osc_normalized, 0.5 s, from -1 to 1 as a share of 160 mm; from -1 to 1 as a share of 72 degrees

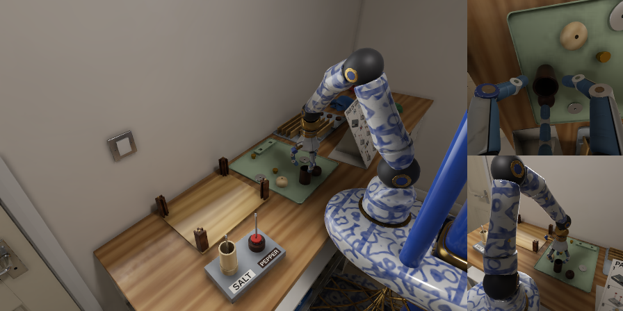R 404 -75 106, -1 -1 -100, 81 -59 0, 63, tips 0 -39 147, 34 20 146, -34 20 146. Base. Camera -47 794 812, 59 -58 -56, -72 -69 -6

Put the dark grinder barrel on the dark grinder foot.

[0.001, -0.021, -0.009, 0.002, 0.001, 0.001, 0.10, 0.000, 0.000, 0.000, 0.000, 0.000, 0.000, 0.000, 0.000, 0.000, 0.000, 0.000, 0.000]
